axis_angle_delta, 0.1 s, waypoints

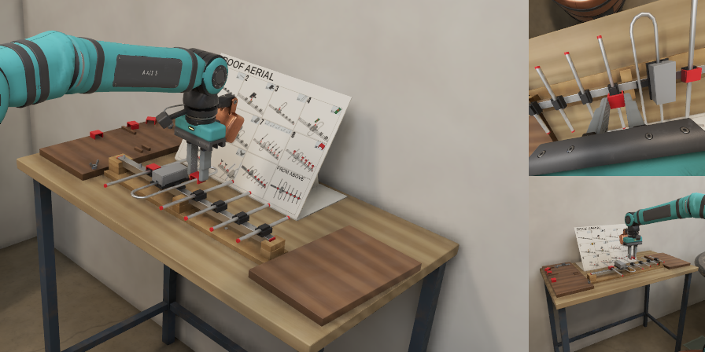R 479 429 109, 0 0 -100, -59 80 0, 26. Camera 336 -895 731, 19 89 -42, 98 -18 8

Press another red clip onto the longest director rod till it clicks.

position: 0.3 -0.5 -1.6; rotation: -0.80 -0.60 0.06 0.4; gripper: 1.5
